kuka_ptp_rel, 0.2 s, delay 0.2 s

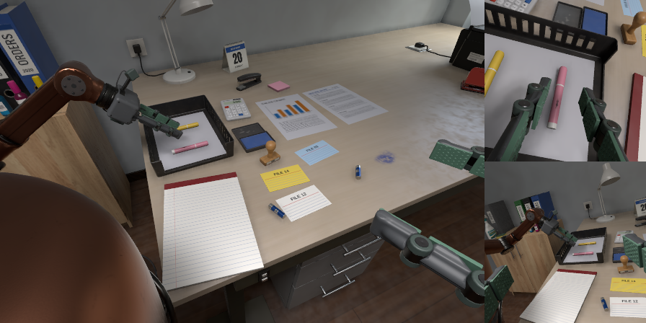R joints 4 51 53 117 -45 82 -40, 397 -355 324, 43 90 -7, 90 -43 0, 138. L joints 42 59 -9 110 -103 72 -7, 650 182 103, 50 -52 -69, -72 -69 0, 42. Torso joints 203. Camera 163 -265 517, 68 31 -67, 39 -92 -3

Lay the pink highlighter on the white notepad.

L: PTP_REL {A1 0.05, A2 0.01, A3 -0.01, A4 0.00, A5 -0.04, A6 0.10, A7 0.37}
